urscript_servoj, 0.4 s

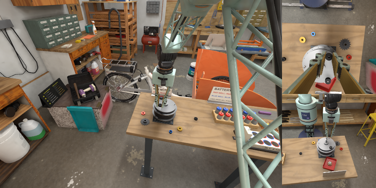R joints -28 34 103 0 43 -156, 699 350 174, -1 0 -100, -5 100 0, 23. Torso joints 148. Base. Camera 62 241 732, 74 29 -60, 36 -93 0
servoj([-0.4802, 0.6006, 1.7943, 0.0057, 0.7544, -2.7170])
rq_move(222)
set_torso([0.148])
set_base([0.000, 0.000, 0.0000])

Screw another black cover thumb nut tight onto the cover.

servoj([-0.4804, 0.6029, 1.8022, 0.0037, 0.7366, -2.8812])
rq_move(253)
set_base([0.000, 0.000, 0.0002])
